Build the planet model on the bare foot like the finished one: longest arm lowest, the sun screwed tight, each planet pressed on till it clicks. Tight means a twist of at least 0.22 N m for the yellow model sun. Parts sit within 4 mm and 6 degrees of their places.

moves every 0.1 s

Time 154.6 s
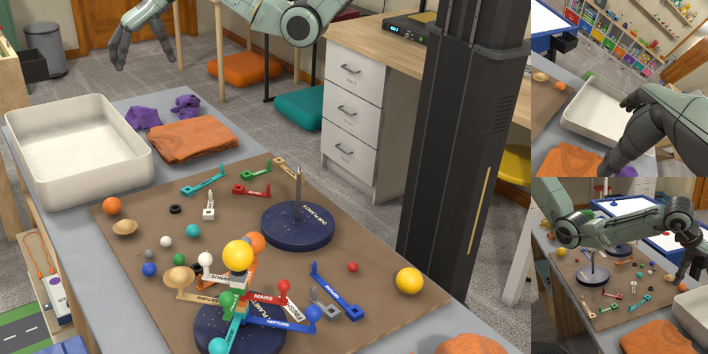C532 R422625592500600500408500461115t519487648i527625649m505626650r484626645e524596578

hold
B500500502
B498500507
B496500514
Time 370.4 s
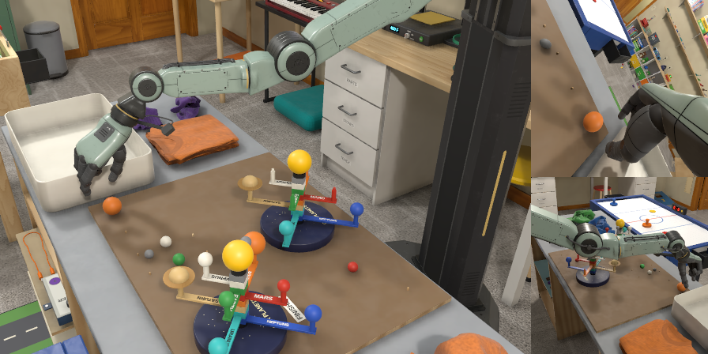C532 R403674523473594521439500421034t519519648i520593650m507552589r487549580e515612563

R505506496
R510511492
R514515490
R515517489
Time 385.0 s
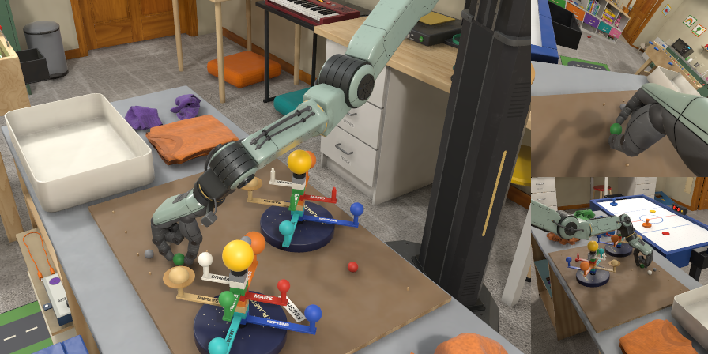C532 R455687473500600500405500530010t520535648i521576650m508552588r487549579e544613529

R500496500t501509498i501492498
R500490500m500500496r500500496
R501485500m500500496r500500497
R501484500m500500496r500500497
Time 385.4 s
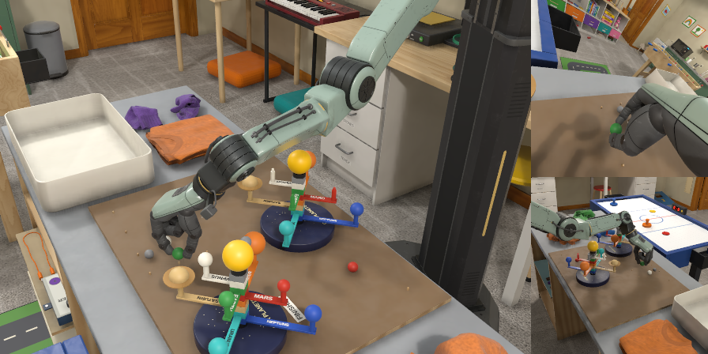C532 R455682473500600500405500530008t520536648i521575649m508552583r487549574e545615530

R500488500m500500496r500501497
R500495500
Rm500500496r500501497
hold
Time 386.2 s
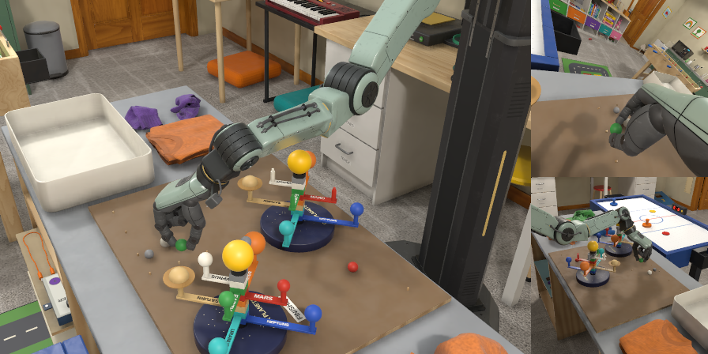C532 R458677474500600500404500528009t520536648i521575649m508553576r487551568e547618532

R522480505500496500500
R524477506500495500500
R527475507500494499500
R531475507501494499500
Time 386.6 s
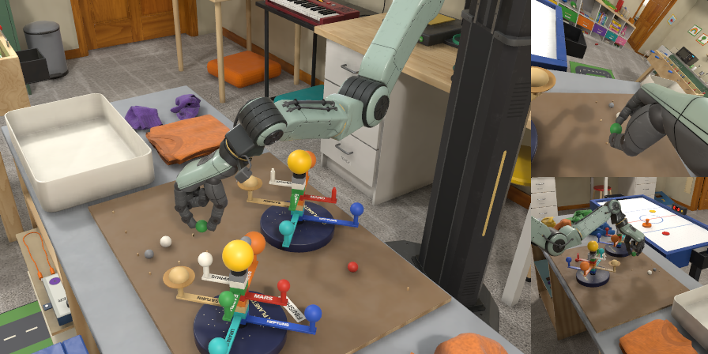C532 R470666477499600499402500520009t520536648i521575649m508553576r487551568e555629537

R535474508501494499500
R541474509501493499500
R545476511501492499500
R549480511500492499500
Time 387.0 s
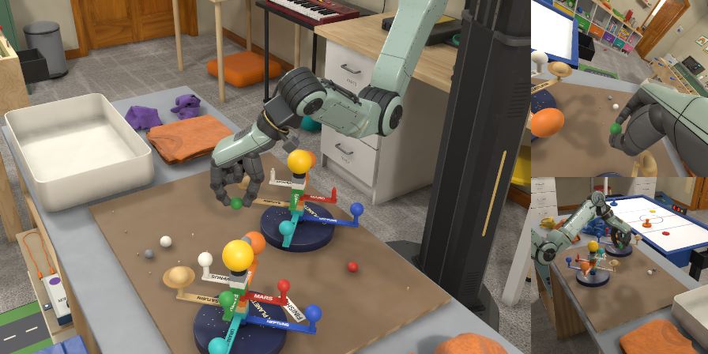C532 R486656480499600500401499511009t520536648i521575649m508553576r487551568e564637542

R552484512500492499500
R551489512501492499500
R547493511501493499500
R536497508501495499500
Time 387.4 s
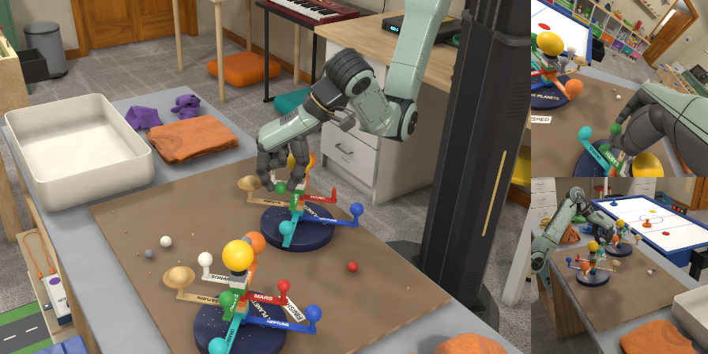C532 R510651486499600499400499498009t520536648i521575649m508553576r487551568e576645549

R524500505501497499500
R512501502501498499500
hold
hold
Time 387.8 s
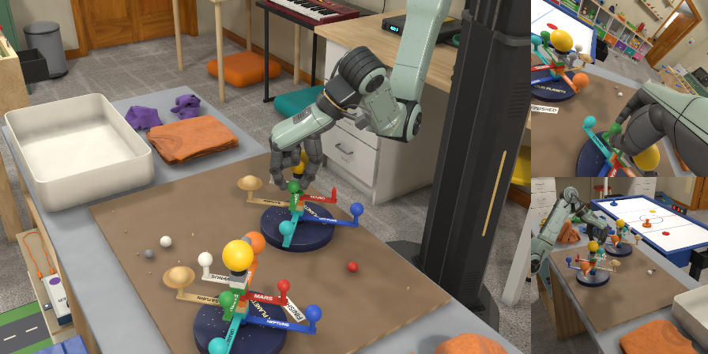C532 R514651487499600500400499496009t520536648i521575649m508553576r487551568e579647551

hold
R500502500
R501504500
R501505500
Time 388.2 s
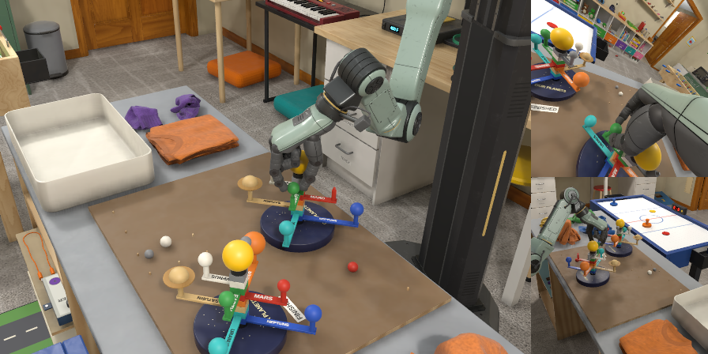C532 R514652487500600500400500496009t520536648i521575649m508553576r487551568e579647552

R500504500
R500504500
R500504500
hold
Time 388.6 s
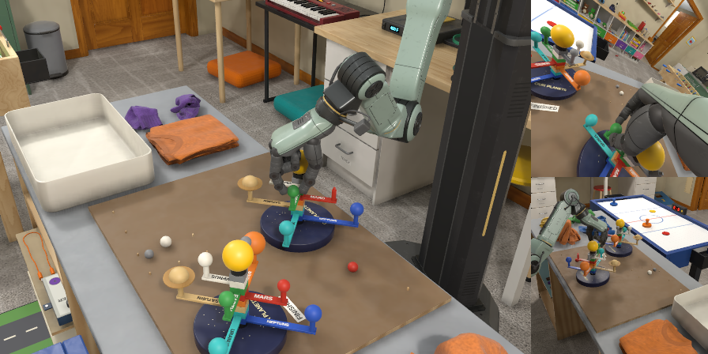C532 R514654487500600500400500496009t520536648i521575649m508553576r487551568e580647552

hold
hold
R500502500t501514497i502486496m500501501r500500501
R500503500t502523493i504477492
R500503501t502525491i504475490m500501500r500501500
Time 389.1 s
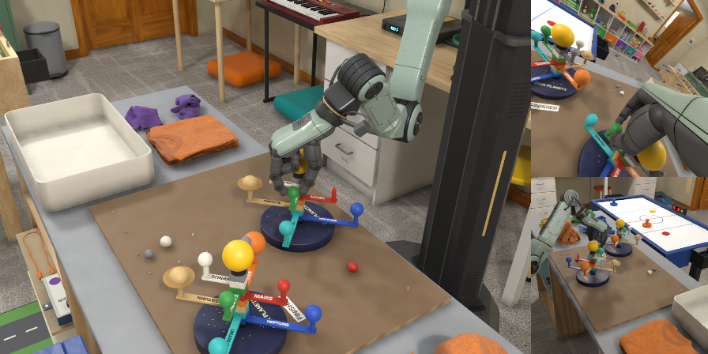C532 R514654487500600500400500496008t520537648i521575649m508553577r487551568e580647553

R500504500t502526491i504474490
R500507500m500500499
R500510500r500500499
R500512501t503525491
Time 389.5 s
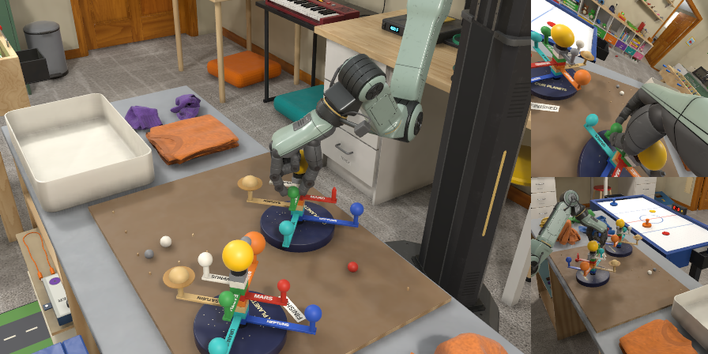C532 R514654487499600499400499496007t519538648i521575649m508554576r486552568e580647553

R500514501
R500514500
hold
hold
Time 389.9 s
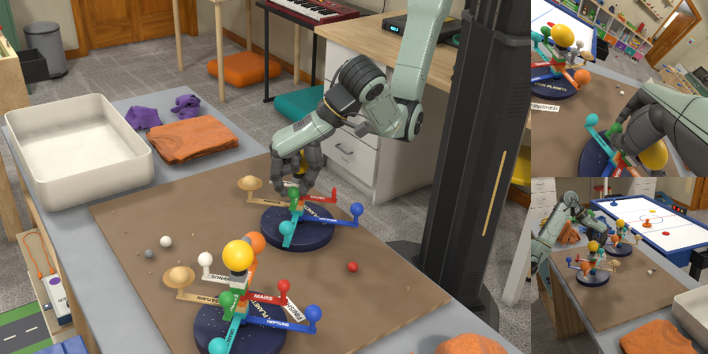C532 R514655487499600499400499496007t519538648i521575649m508554576r487552567e580648554

R500507500
R500501500
R500498500
R500496500
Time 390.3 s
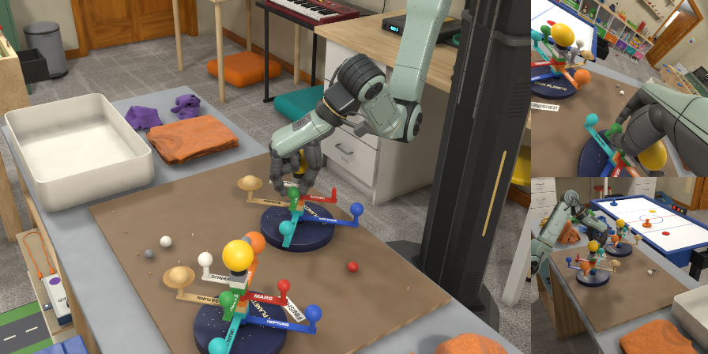C532 R514654487500600500400500496007t519537648i521575649m508554576r487552567e580647553

R500496500
R500496500
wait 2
Rt501514496i502487496
Rt500501500i500501500
Rt500499500
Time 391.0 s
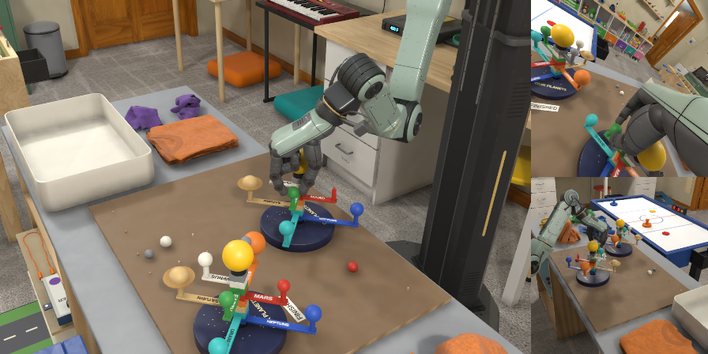C532 R514654487500600500400500496010t519536648i521575650m508554576r487552567e580647553

hold
Rt500499500i500501500
hold
Rt500495500i499505500m500500501r500500501
Rt501493500i499507500m500500502r500498506
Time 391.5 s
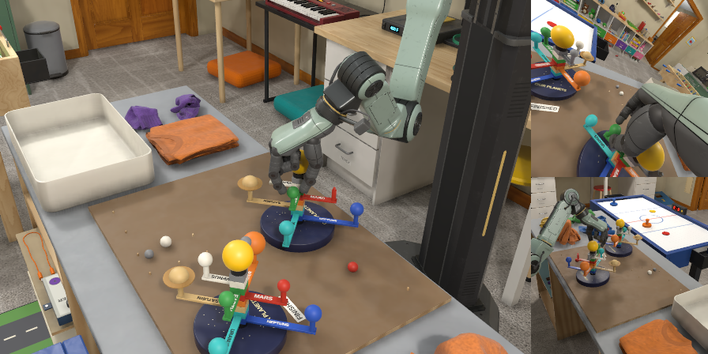C532 R514653487500600500400500496014t519533648i520579650m508554576r487551568e580647552

Rm500498509r500497508
Rm500498509r500497508
Ri500501500m499499509r500499506
Ri500501500m499501505r500500504
